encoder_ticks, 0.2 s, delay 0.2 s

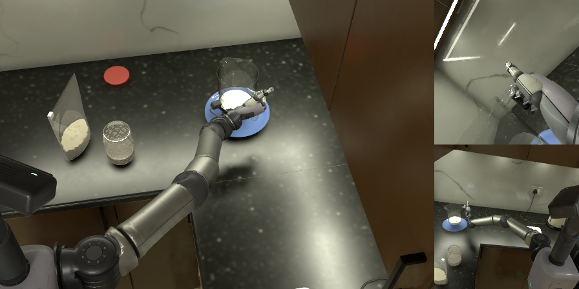R joints 86 57 58 47 -10 58 50, 608 -634 174, 89 -38 23, -39 -92 0, 0, tips 56 80 66, 19 36 50, 4 37 46, -10 36 43. Torso joints 761. Camera -543 -299 1490, 59 -11 -80, -17 -99 1
3023,2694,2703,2577,1937,2709,2615,0,56,80,66,19,36,50,4,37,46,-10,36,43,761

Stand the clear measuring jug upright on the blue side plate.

3010,2687,2703,2566,1939,2709,2633,0,54,81,67,19,37,48,5,40,45,-10,37,41,761
